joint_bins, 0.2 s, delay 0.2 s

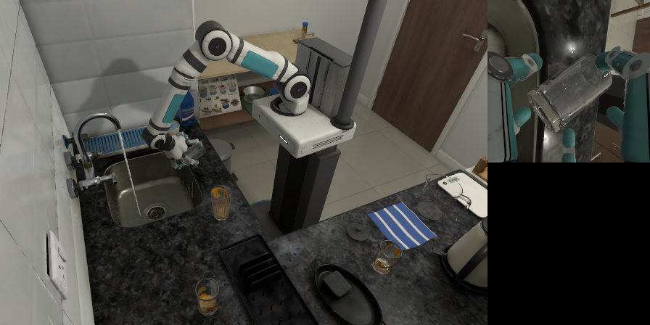R joints 10 53 98 -26 67 -126, 437 -170 892, -60 -30 -74, -63 75 21, 103, tips 0 -60 146, 57 -19 146, 35 49 146, -35 48 147, -57 -18 146. Torso joints 763. Base. Camera 797 886 1804, -39 -64 -66, -87 49 5

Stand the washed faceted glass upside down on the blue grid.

128 129 128 128 127 128 123 128 134 128 123 129 128 125 124 128 131 124 128 133 130 128 128 128 128 128
